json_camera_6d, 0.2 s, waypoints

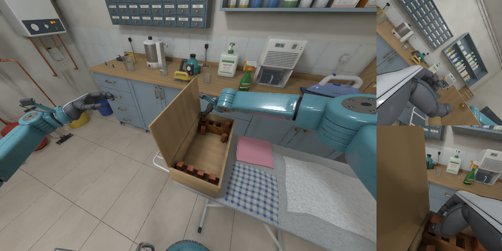R 89 -64 654, -44 49 75, 44 -62 65, 9, tips 15 30 124, 15 62 125, 7 45 63. L -309 -91 464, 98 -1 -18, -13 68 -72, 47, tips 15 -16 124, 21 -78 126, 4 -78 125. Base. Head 6 43. Camera 1398, 0 -73 -68
{"right": {"position": [0.089, -0.064, 0.654], "rotation": [-0.785, -0.617, -0.054, 0.439, -0.615, 0.654], "gripper": 0.009, "thumb": [0.015, 0.030, 0.124], "index": [0.015, 0.062, 0.125], "middle": [0.007, 0.045, 0.063]}, "left": {"position": [-0.309, -0.091, 0.464], "rotation": [-0.128, -0.734, -0.667, -0.126, 0.679, -0.723], "gripper": 0.047, "thumb": [0.015, -0.016, 0.124], "index": [0.021, -0.078, 0.126], "middle": [0.004, -0.078, 0.125]}, "base": [0.000, 0.000, 0.000], "head": [0.101, 0.752]}

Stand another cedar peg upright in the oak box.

{"right": {"position": [0.088, -0.064, 0.654], "rotation": [-0.784, -0.618, -0.055, 0.440, -0.617, 0.652], "gripper": 0.000, "thumb": [0.016, 0.040, 0.122], "index": [0.017, 0.053, 0.123], "middle": [0.007, 0.045, 0.063]}, "left": {"position": [-0.309, -0.092, 0.464], "rotation": [-0.128, -0.734, -0.667, -0.126, 0.679, -0.723], "gripper": 0.047, "thumb": [0.016, -0.016, 0.124], "index": [0.021, -0.078, 0.125], "middle": [0.004, -0.077, 0.125]}, "base": [0.000, 0.000, 0.000], "head": [0.100, 0.752]}
